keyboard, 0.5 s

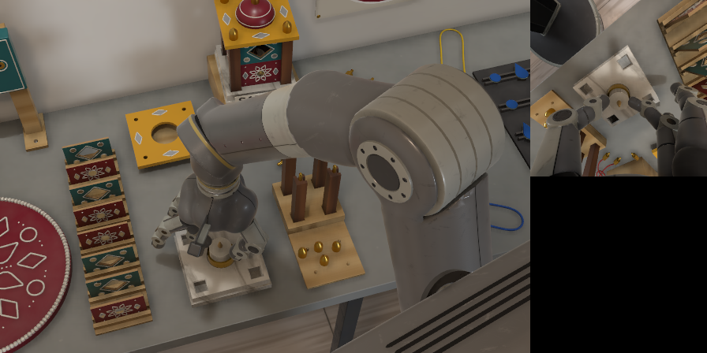R -63 1047 602, -2 100 1, -93 -3 36, 30, tips 0 -27 176, 30 94 176, 0 26 178, -30 95 177. Base. Camera 1931, 1 82 57, 100 -1 0

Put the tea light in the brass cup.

> f2 z4 thumb 0 -11 2 middle 0 15 4
